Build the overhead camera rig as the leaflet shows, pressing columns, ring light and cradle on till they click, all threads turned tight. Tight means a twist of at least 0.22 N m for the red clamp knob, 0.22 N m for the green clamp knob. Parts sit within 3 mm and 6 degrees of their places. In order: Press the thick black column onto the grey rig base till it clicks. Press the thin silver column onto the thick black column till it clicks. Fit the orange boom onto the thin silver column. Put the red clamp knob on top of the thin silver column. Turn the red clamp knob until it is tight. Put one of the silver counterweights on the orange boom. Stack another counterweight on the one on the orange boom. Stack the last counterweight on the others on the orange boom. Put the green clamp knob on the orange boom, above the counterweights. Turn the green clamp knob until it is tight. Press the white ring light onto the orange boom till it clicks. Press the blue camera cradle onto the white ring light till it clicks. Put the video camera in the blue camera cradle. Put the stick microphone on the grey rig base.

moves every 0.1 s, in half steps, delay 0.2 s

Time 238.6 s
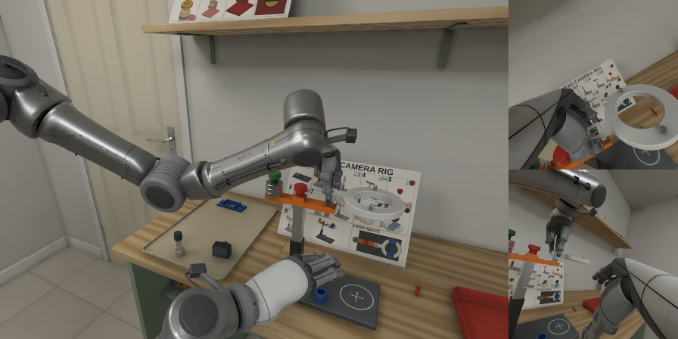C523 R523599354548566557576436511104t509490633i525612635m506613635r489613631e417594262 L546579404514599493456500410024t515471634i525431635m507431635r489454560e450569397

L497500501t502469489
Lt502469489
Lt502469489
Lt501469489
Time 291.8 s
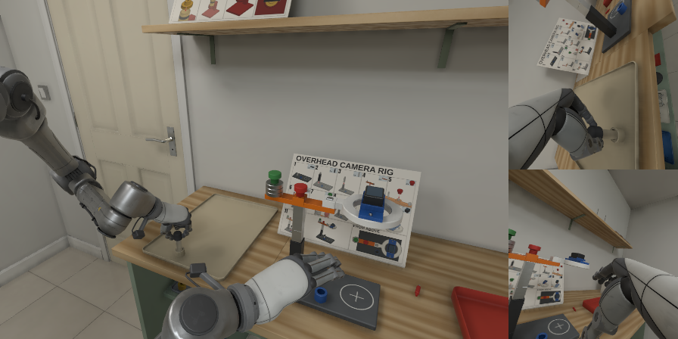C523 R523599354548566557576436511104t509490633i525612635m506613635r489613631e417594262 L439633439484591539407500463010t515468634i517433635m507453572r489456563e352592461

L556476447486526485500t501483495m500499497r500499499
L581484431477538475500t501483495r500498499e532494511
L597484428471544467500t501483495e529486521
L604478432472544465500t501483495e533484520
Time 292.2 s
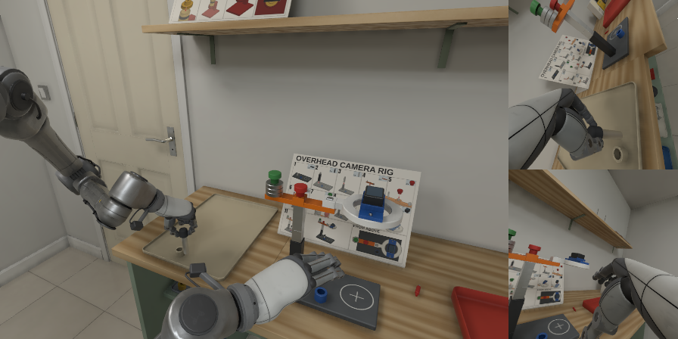C523 R523599354548566557576436511104t509490633i525612635m506613635r489613631e417594262 L451627429500595531403507479010t515468634i517433635m507452568r489454561e358592462

L608470438474544466500t501483495e541488516
L613464442481542468500t501483495e560490510
L616462445490536473500t501483495e583492503
L620462446500532483500t501483495
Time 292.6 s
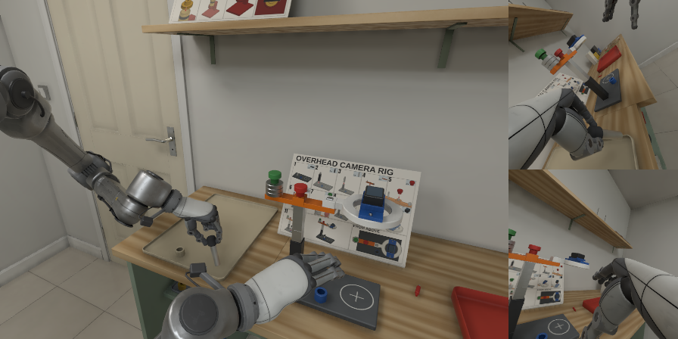C523 R523599354548566557576436511104t509490633i525612635m506613635r489613631e417594262 L476622415529595510404528507010t515468634i516433635m507452568r489453560e368589466

L623464450510528491500t501483495
L625468450520524498500t501483495
L628474449527520507500t501483495
L626482453531516515500t501483495
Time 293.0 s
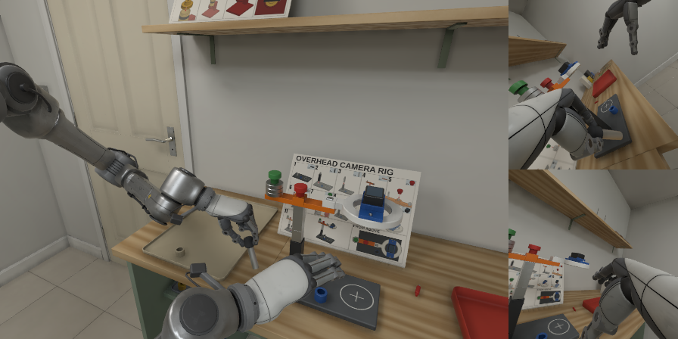C523 R523599354548566557576436511104t509490633i525612635m506613635r489613631e417594262 L506614403536592512410532531010t515468634i516433635m507452568r489453560e394586463

L621492455532514517500t501483495e656442440
L605502460530512517500t501483495
L588508467525510515500t501483495
L569514473519508513500t501483495
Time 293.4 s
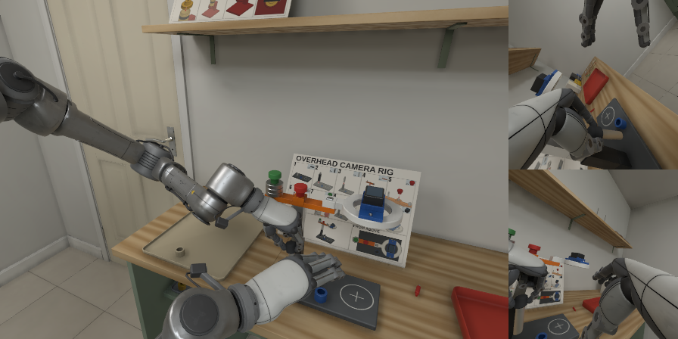C523 R523599354548566557576436511104t509490633i525612635m506613635r489613631e417594262 L528614396527592527411514543010t515468634i516433635m507452568r489453560e426575452

L556518479513508511500t501483495
L541522485510508508500t501483495
L527526490t501483495i503517494
L512524496502502501500t501483495
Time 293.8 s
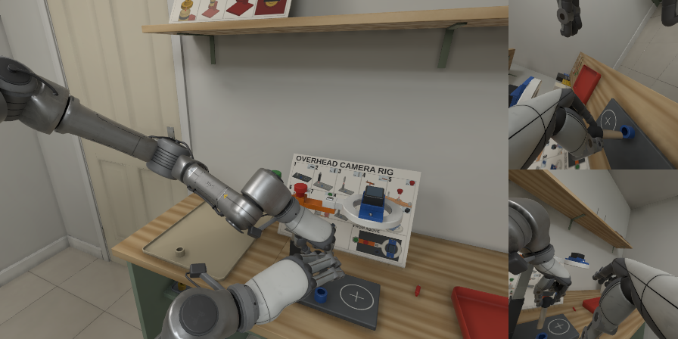C523 R523599354548566557576436511104t509490633i525612635m506613635r489613631e417594262 L541619391521591537413500550010t515468634i516433635m507452568r489453560e439570440

L503520499t501483495
L498512499t501483495
L496506499t501483495
Lt501483495
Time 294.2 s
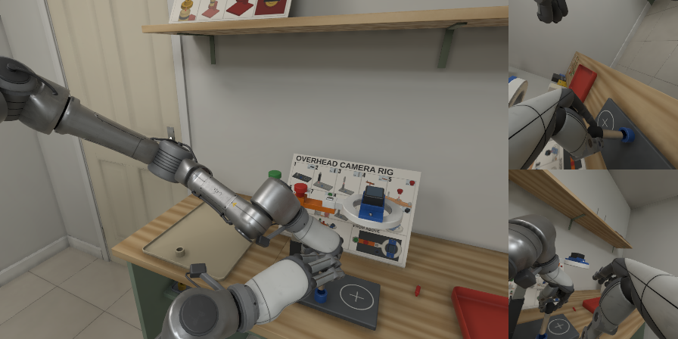C523 R523599354548566557576436511104t509490633i525612635m506613635r489613631e417594262 L543623391521591537413500550010t515469634i517433635m507452568r489453560e439571437

Lt501483495
Lt501483495
Lt501483495
Lt501483495
Lt501483495
Lt501483495
L496496499t501483495
Lt501483495
Lt501483495
Lt501483495
Lt501483495
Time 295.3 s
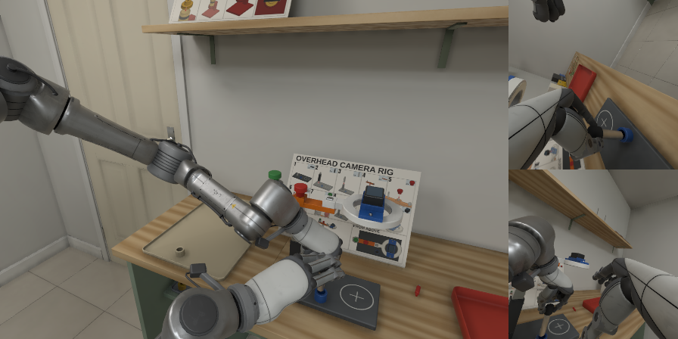C523 R523599354548566557576436511104t509490633i525612635m506613635r489613631e417594262 L542624391521591537413500550010t515469634i517433635m507452568r489453560e439571437

L498500499501500498500t501483495
L499504497t501483495
L499506497499502497500t501483495
L498508499t501483495
L498508499501500498500t501483495
L498508499t501483495
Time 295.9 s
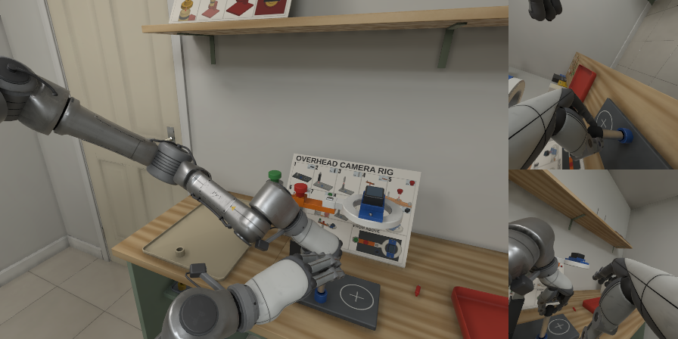C523 R523599354548566557576436511104t509490633i525612635m506613635r489613631e417594262 L543625391523591536414501551010t515469634i517433635m507452568r489453560e438572437

L498506499t501483495
Lt501483495
Lt501483495
Lt501483495
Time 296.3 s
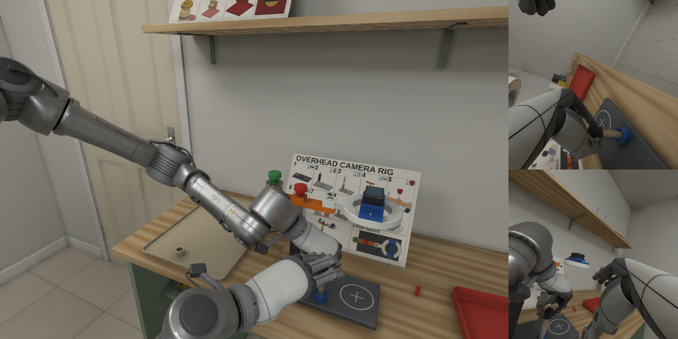C523 R523599354548566557576436511104t509490633i525612635m506613635r489613631e417594262 L543627391523590536414501550010t515469634i517433635m507452568r489453560e438573436

Lt501483495
Lt501483495
Lt501483495
L498504499t501483495
L498514499t501483495
L496520499t501483495
L496514499t501483495
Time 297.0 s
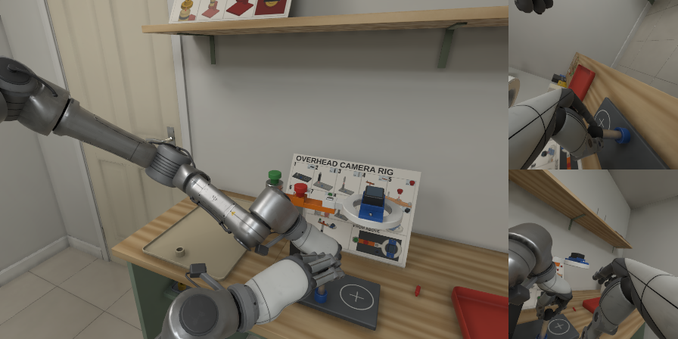C523 R523599354548566557576436511104t509490633i525612635m506613635r489613631e417594262 L543629391523590536414501550010t515469634i517433635m507452568r489453560e438574436

L499508497t500491498i501508498
Lt500500499i500501500
Lt500501500i500499500
hold
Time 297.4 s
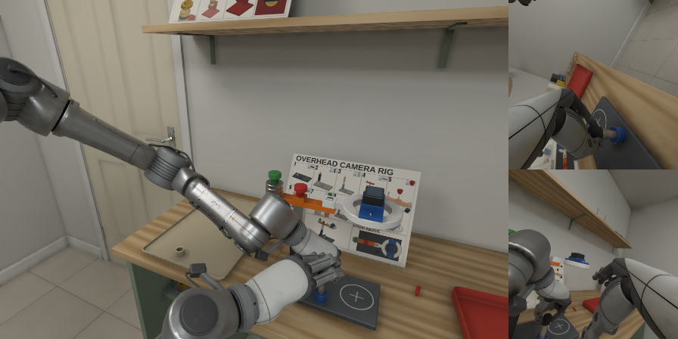C523 R523599354548566557576436511104t509490633i525612635m506613635r489613631e417594262 L543631390523590536414501551012t515470634i517432636m507452568r489453560e438575435

Lt500501500i500499500
Li500499500
Lt499504500i500495500m500500501
Lt499507500i500491500m500500502r500502505
Lt499506500m500501507
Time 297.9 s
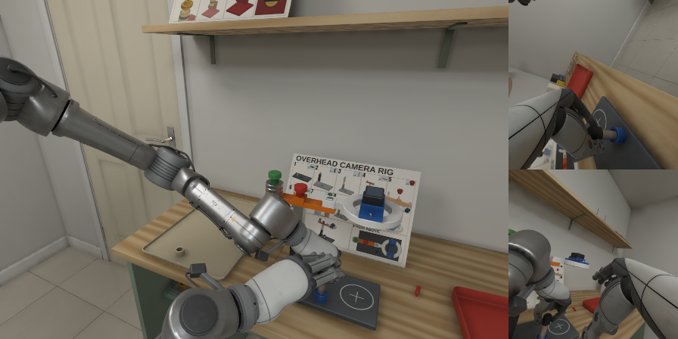C523 R523599354548566557576436511104t509490633i525612635m506613635r489613631e417594262 L543631391523590536414502551017t515473634i517428636m507452568r489453560e438575435

Lt500502500m500502508r500501506
Lm500501508r500501506
Lm500500506r500501505
Lr500502504
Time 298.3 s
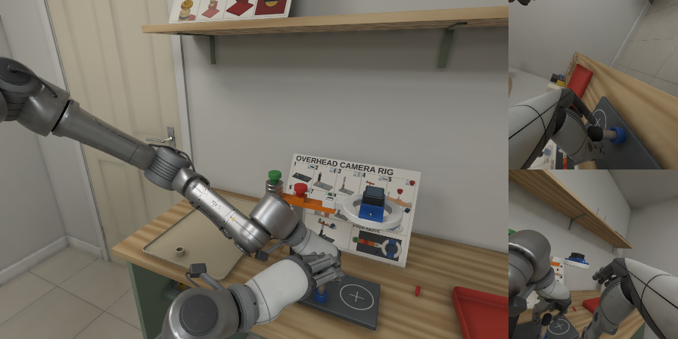C523 R523599354548566557576436511104t509490633i525612635m506613635r489613631e417594262 L543631391523590536414502551023t514477634i517422636m507454576r489455567e438575435

Lr500501502
hold
hold
L490480486
L480464472t500501500i500499499
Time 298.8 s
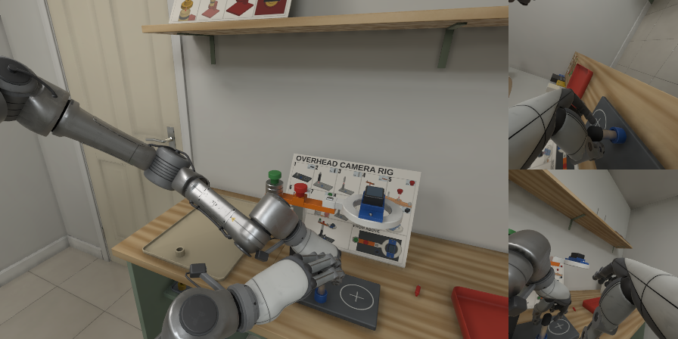C523 R523599354548566557576436511104t509490633i525612635m506613635r489613631e417594262 L543631390523590536414501550023t514476634i517422636m507453580r489457571e438575435

L472456465498500499500e502492505
L465458467496502499500t500502500i500498500e499494510
L458466479493502495500t499503500i499497500e486504523
L451478494489504494500
